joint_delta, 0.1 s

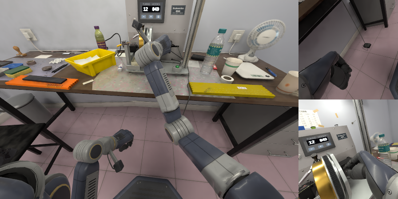R joints -27 72 -12 67 135 74 -88, 697 25 913, 86 28 -42, 45 -79 41, 0, tips 15 42 125, 24 48 125, 7 48 126, -10 42 57, -22 41 52. L joints 17 -16 -12 139 22 -88 -33, 328 134 523, 10 -6 -99, -84 53 -11, 0, tips 21 -44 80, 17 -48 125, 6 -44 75, -10 -40 66, -22 -39 60. Torso joints 197. Base. Head 6 43. Camera 115 9 1064, 73 7 -68, 10 -100 0

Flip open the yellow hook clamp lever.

R503463496518491491518500t500509497i499496498m499496498r500499500l500500500 L499494500498499506497500t500500500i500501499m500500500r500500500l500500500 T525 B500500500
